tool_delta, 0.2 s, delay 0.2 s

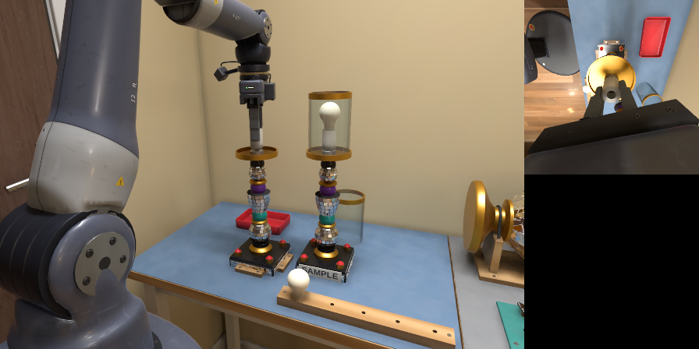R -17 131 745, 0 100 0, 15 0 99, 29. Base. Camera 458, -1 29 96, 100 4 0

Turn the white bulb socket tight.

R501500501499499601471 B500500500
